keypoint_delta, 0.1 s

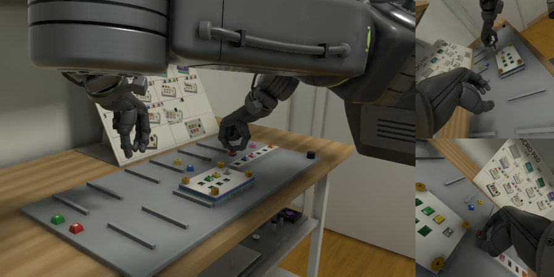R 66 293 847, 0 100 0, -79 0 61, 0, tips 14 32 91, 16 44 92, 6 37 54, -8 34 50, -17 32 46. L -124 221 639, 0 100 0, -32 0 -95, 21, tips 13 -23 104, 20 -56 106, 5 -57 105, -9 -34 55, -18 -33 50. Base. Camera 361, 1 30 95, 100 -3 0

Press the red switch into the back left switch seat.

R464500441500499498500499498t501507497i501493496m500500500r500500500l500500500 L500500500499501495502500504t500500500i500500500m500500500r500500500l501500499 B500500500
